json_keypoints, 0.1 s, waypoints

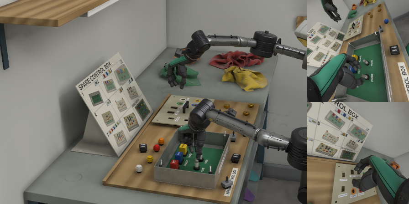R 661 -38 186, 0 -1 -100, 88 -48 1, 26, tips 15 26 124, 24 68 125, 6 67 125, -10 40 66, -21 39 60. L 504 299 82, 0 0 -100, -50 87 0, 30, tips 15 -25 125, 24 -69 125, 6 -70 125, -10 -40 66, -22 -40 59. Base. Camera 162 1782 898, 29 -88 -38, -95 -31 -2
{"right": {"points": [660.8, -37.1, 305.9, 640.7, -27.1, 185.7, 681.4, -49.1, 186.0], "thumb": [14.9, 26.2, 124.1], "index": [24.2, 67.8, 125.5], "middle": [6.2, 67.2, 124.9], "ring": [-9.7, 40.3, 65.7], "little": [-21.4, 39.0, 59.7]}, "left": {"points": [503.6, 298.9, 201.9, 491.4, 320.9, 82.0, 516.1, 278.0, 81.8], "thumb": [14.9, -24.7, 124.8], "index": [23.5, -68.8, 125.4], "middle": [6.0, -69.6, 125.2], "ring": [-10.3, -40.3, 66.2], "little": [-21.6, -39.5, 59.4]}, "base": [0.0, 0.0, 0.000]}

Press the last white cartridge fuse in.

{"right": {"points": [660.9, -36.4, 305.4, 641.0, -26.5, 185.2, 681.3, -48.3, 185.5], "thumb": [15.1, 27.0, 123.6], "index": [25.4, 67.9, 125.5], "middle": [6.2, 67.1, 125.0], "ring": [-9.7, 40.4, 65.4], "little": [-21.2, 38.9, 59.7]}, "left": {"points": [512.1, 286.6, 203.9, 499.4, 309.0, 84.1, 524.3, 265.7, 83.7], "thumb": [15.0, -24.6, 124.8], "index": [24.5, -67.9, 125.5], "middle": [5.9, -69.9, 125.2], "little": [-21.2, -39.6, 59.2]}, "base": [0.0, -0.1, 0.000]}
